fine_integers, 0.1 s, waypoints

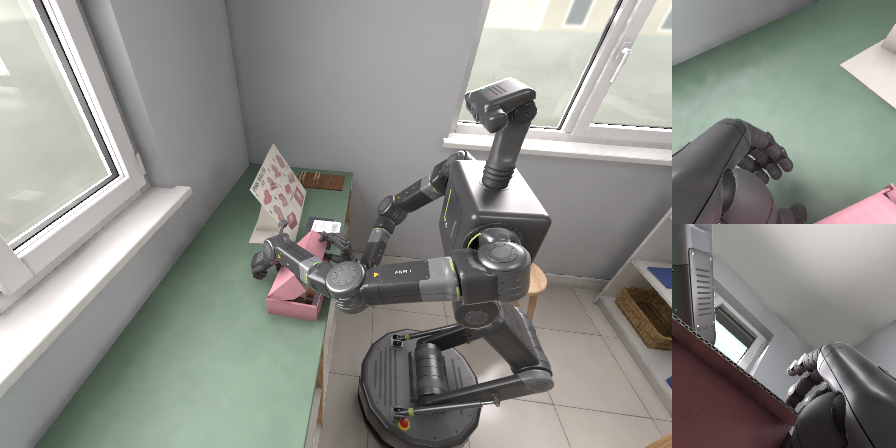R 456 -63 913, 96 -6 28, -28 8 96, 71, tips 7 -6 124, 15 102 125, 5 57 125, -13 55 122, -28 57 109. L 634 -46 784, -19 -33 -93, -98 6 17, 34, tips 16 -22 124, 21 -70 125, 4 -70 125, -13 -71 122, -28 -72 109. Base. Camera 320 717 1611, 9 -79 -61, -99 -14 3
45599,-6341,91307,9814,9813,12226,7058,675,-624,12385,1452,10180,12487,497,5689,12467,-1263,5510,12170,-2763,5672,10942,63396,-4597,78413,19234,-19872,1544,3351,1552,-2165,12448,2059,-7027,12542,385,-7003,12529,-1250,-7077,12177,-2755,-7225,10918,0,0,0

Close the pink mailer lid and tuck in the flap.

45354,-6146,91108,10923,10626,12163,6865,691,-637,12401,1413,10273,12468,497,5144,12526,-1187,5388,12055,-2769,5677,10941,63361,-4723,78400,19249,-19869,1556,3520,1663,-1947,12463,2057,-7029,12540,387,-7005,12526,-1245,-6982,12188,-2793,-7194,10923,8,-13,-2
